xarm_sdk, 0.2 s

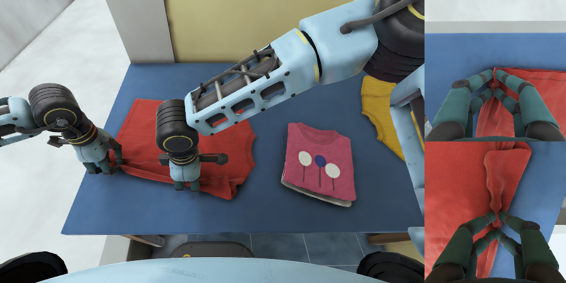R 309 60 25, 0 1 -100, -100 1 0, 0, tips 18 -4 132, 19 11 132, -19 5 131, -19 -4 131. L 356 281 19, 0 0 -100, 100 0 0, 0, tips 19 6 132, 19 -10 132, -19 -11 131, -19 4 131. Base. Head 0 56. Camera 124 2 478, 56 0 -83, 0 -100 0
right.set_servo_cartesian([308.5, 59.8, 25.1, -179.8, 0.4, -90.4])
right.set_gripper_position(0)
right.move_thumb(18.3, -4.4, 132.4)
right.move_index(18.6, 11.5, 132.4)
right.move_middle(-18.6, 4.9, 131.5)
right.move_ring(-18.6, -4.2, 131.4)
left.set_servo_cartesian([355.8, 280.8, 18.6, -179.9, 0.1, 89.7])
left.set_gripper_position(0)
left.move_thumb(18.7, 5.7, 131.6)
left.move_index(18.6, -10.0, 132.3)
left.move_middle(-18.6, -11.1, 131.0)
left.move_ring(-18.6, 4.0, 131.5)
base.move(0.0, 0.0, 0.0)
head.move(0.0, 56.1)

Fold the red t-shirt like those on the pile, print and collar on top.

right.set_servo_cartesian([306.4, 59.7, 29.6, -179.8, 0.4, -90.4])
right.move_thumb(18.3, 27.1, 110.5)
right.move_index(18.6, -32.3, 98.5)
right.move_middle(-18.6, -33.3, 98.1)
right.move_ring(-18.6, 34.0, 98.1)
left.set_servo_cartesian([355.9, 280.8, 18.3, -179.9, 0.1, 89.7])
left.move_thumb(18.7, -24.0, 110.8)
left.move_index(18.6, 32.7, 98.4)
left.move_middle(-18.6, 28.5, 101.1)
left.move_ring(-18.6, -33.8, 98.6)
base.move(-0.2, 0.0, 0.0)
